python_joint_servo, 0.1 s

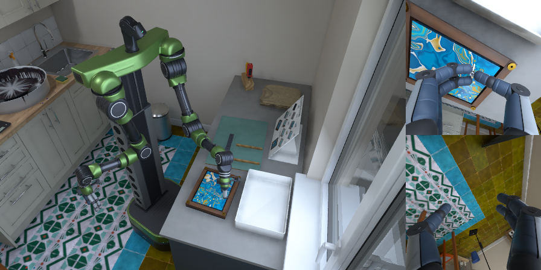R joints 100 -20 125 -20 -95 -100, 44 -496 76, 32 -13 -94, 95 0 32, 84, tips 0 -51 146, 12 50 147, -12 50 147. L joints -21 23 80 18 -73 148, 599 -9 102, -5 8 -100, 60 -79 -9, 2, tips 0 9 130, 12 -10 131, -12 -8 130. Torso joints 679. Base. Camera 1147 -840 1443, -47 57 -67, 79 61 -3
right.servo_j([1.740, -0.344, 2.180, -0.351, -1.659, -1.743])
right.gripper.move(0.084)
right.move_thumb(0.000, -0.051, 0.146)
right.move_index(0.012, 0.050, 0.147)
right.move_middle(-0.012, 0.050, 0.147)
left.servo_j([-0.373, 0.398, 1.402, 0.309, -1.279, 2.585])
left.gripper.move(0.002)
left.move_thumb(0.000, 0.009, 0.130)
left.move_index(0.012, -0.010, 0.131)
left.move_middle(-0.012, -0.008, 0.130)
torso.move(0.679)
base.move(0.000, 0.000, 0.000)

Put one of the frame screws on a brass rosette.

right.servo_j([1.741, -0.344, 2.180, -0.350, -1.659, -1.743])
right.move_index(0.012, 0.051, 0.147)
left.servo_j([-0.451, 0.588, 1.081, 0.273, -1.140, 2.624])
left.gripper.move(0.000)
left.move_thumb(0.000, 0.009, 0.129)
left.move_index(0.012, -0.009, 0.130)
